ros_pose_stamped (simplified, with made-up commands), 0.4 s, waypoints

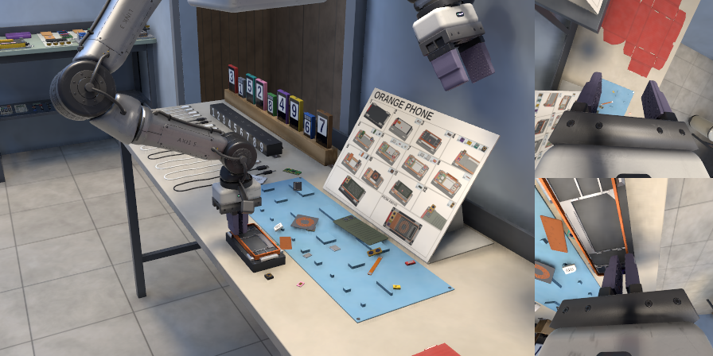R 193 -232 46, 0 0 -100, -25 -97 0, 9. L 624 -116 442, 56 0 -83, -1 -100 -1, 63. Base. Camera 1060 -900 645, -69 60 -41, 66 75 0
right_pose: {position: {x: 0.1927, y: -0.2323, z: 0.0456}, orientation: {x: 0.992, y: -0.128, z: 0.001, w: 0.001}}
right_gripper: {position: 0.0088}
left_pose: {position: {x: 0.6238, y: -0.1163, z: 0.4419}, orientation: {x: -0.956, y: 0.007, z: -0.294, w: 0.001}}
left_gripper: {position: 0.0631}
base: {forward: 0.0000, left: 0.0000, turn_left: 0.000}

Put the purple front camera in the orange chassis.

right_pose: {position: {x: 0.1927, y: -0.2322, z: 0.0433}, orientation: {x: 0.992, y: -0.128, z: 0.001, w: 0.001}}
right_gripper: {position: 0.0065}
left_pose: {position: {x: 0.6238, y: -0.1162, z: 0.4419}, orientation: {x: -0.956, y: 0.007, z: -0.294, w: 0.002}}
base: {forward: 0.0001, left: 0.0000, turn_left: 0.000}
